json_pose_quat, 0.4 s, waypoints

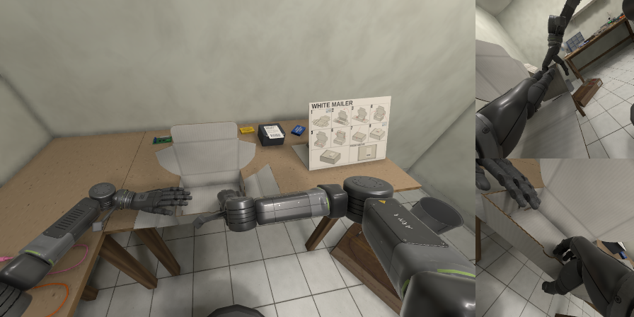R 443 -32 793, 9 1 -100, 99 13 9, 69, tips 15 7 125, 20 87 125, 4 94 125, -12 84 122, -27 87 109. L 471 160 782, -10 -56 -82, 4 82 -57, 29, tips 56 -104 74, 27 -144 96, 4 -153 102, -17 -145 98, -41 -122 86. Base. Head -10 38. Camera 112 -15 1350, 73 -13 -67, -17 -99 1
{"right": {"position": [0.443, -0.032, 0.793], "rotation": [0.028, 0.657, 0.752, 0.034], "gripper": 0.069, "thumb": [0.015, 0.007, 0.125], "index": [0.020, 0.087, 0.125], "middle": [0.004, 0.094, 0.125], "ring": [-0.012, 0.084, 0.122], "little": [-0.027, 0.087, 0.109]}, "left": {"position": [0.471, 0.160, 0.782], "rotation": [0.042, -0.035, -0.953, 0.297], "gripper": 0.029, "thumb": [0.056, -0.104, 0.074], "index": [0.027, -0.144, 0.096], "middle": [0.004, -0.153, 0.102], "ring": [-0.017, -0.145, 0.098], "little": [-0.041, -0.122, 0.086]}, "base": [0.000, 0.000, 0.000], "head": [-0.170, 0.659]}

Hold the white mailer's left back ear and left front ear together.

{"right": {"position": [0.432, -0.034, 0.871], "rotation": [0.037, 0.641, 0.765, 0.048], "gripper": 0.075, "thumb": [0.015, 0.002, 0.125], "index": [0.021, 0.092, 0.125], "middle": [0.004, 0.092, 0.125], "ring": [-0.012, 0.092, 0.122], "little": [-0.027, 0.091, 0.108]}, "left": {"position": [0.473, 0.161, 0.778], "rotation": [0.051, -0.029, -0.954, 0.293], "index": [0.027, -0.142, 0.097], "little": [-0.043, -0.119, 0.088]}, "head": [-0.169, 0.659]}
